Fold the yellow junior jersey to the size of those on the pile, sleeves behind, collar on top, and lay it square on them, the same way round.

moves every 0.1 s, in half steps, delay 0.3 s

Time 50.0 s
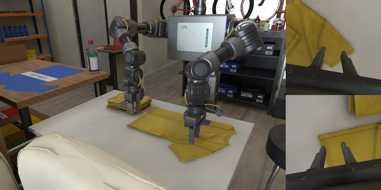C522 R485628494500600501557500582040e469523542 L547629430500600501442501419041e595532458

R491508489498500501500 L480506486
R497502495 L492502493
hold
hold
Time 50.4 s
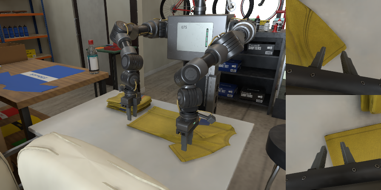C522 R482631490500600500557499582037e470528540 L540632425500600501442501419041e583539466

hold
hold
hold
R501506502 L501506502
R502514503 L501514502
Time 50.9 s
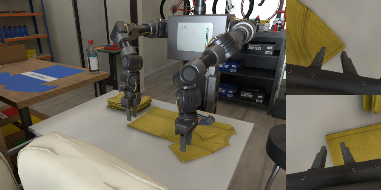C522 R482632490500600500557500582037e470528540 L540632425500600500442500419041e582539466

R503522505 L501522502
R503526505 L500526500
R502526503 L502526499
R502524503 L500524500
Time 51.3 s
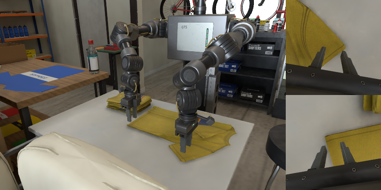C522 R482635491500600500557500582037e470530540 L540635425500600500442500419041e582541466

R501522502 L500522500
R501520502 L500520500
R500518500 L500518500
R500514500 L500516500
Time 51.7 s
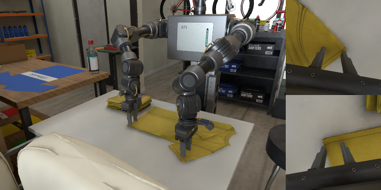C522 R483639491500600500557500582037e471534540 L540639425500600500442500419041e580546469

R500510500 L500510500
R500506500 L500506500
L500504500500500500497
R501504502500500500493 L500504500500500500490
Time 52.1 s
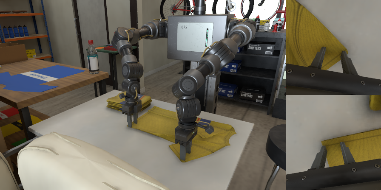C522 R483642491500600500557500582037e471536540 L540642425500600500442500418041e579549470

R502504503 L502504503
R506504506500500500490 L506502506500500500490
R506504506500500500492 L508502509
R507504508500500500490 L507502508500500500493
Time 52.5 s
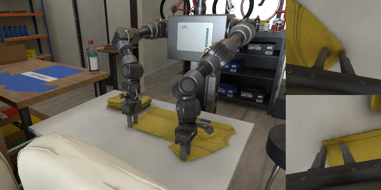C522 R483642491500600500557500582030e471536540 L540642425500600500442500418031e579549470

R505504509 L505502509
R505504509502500499492 L505502509500500500493
R505504509 L507502508
R505504509500500500495 L507502508500500500495
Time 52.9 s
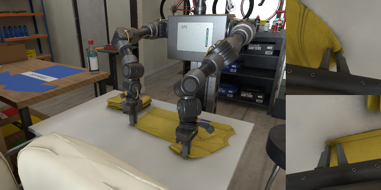C522 R484642493500600500557501582017e470536540 L541642427500600500442500419016e583547467

R505504509 L507502508
hold
R502504503 L502502503
hold
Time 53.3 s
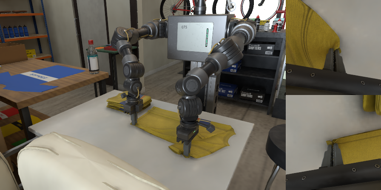C522 R485642494500600500557500582003e469536541 L542642428499600500442499419003e586545464

L501502502502500499490
hold
hold
hold
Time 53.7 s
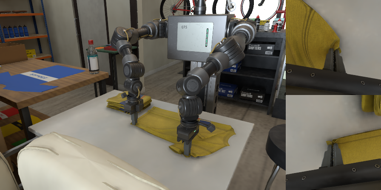C522 R485642494500600500557500582003e469536541 L542642429500600500442500419003e586545464

hold
R501500502500500500500 L500494500498500501500
R502496503497500502500 L501484502497500502500
R501492502495500503500 L503474501495500503500
R501490502495500503500 L504470502493500504500
R501488502495500503500 L503468505493500504500
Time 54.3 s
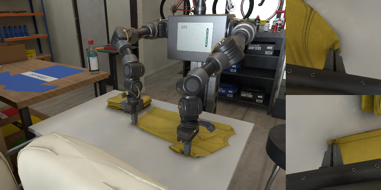C522 R485642494499600499557501582003e469535541 L543641429499600499442499419003e588543463

R502488503494500506500 L504468507494500506500
R502488503494500506500 L506468510494500506500
R502488503491500505500 L508466509494498506500
R503486505491500505500e485498511 L511464515494500506500
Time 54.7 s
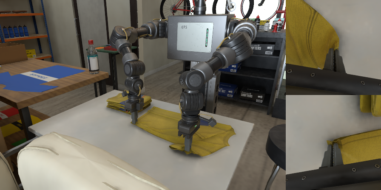C522 R485640495496600495557506582003e467533543 L543635430497600495442494419003e595537458

R503486505491500505500e485500513 L513464518491500505500e538466483
R504486507492500507500e488498511 L516464523491500505500e539462484
R504484507492500507500 L518462524492500507500
R506486510491500508500 L523466528492500507500
